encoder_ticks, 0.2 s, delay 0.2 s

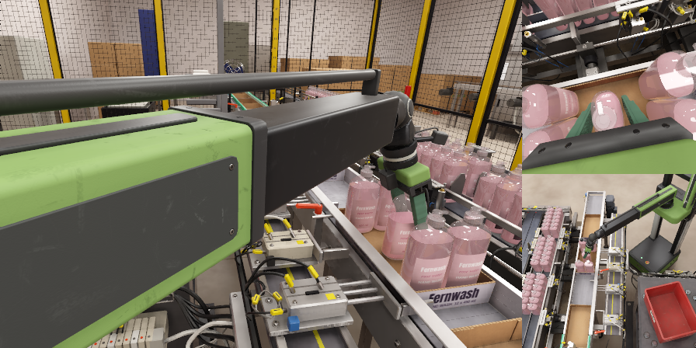R joints 5 327 -15 -73 42, 961 -143 99, 26 -27 -93, -71 -71 0, 56. Torso joints 737. Camera 265 -194 425, 78 51 -36, 55 -83 3
2106,327,1881,1212,2527,56,737

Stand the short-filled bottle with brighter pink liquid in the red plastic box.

2106,327,1881,1212,2527,44,737
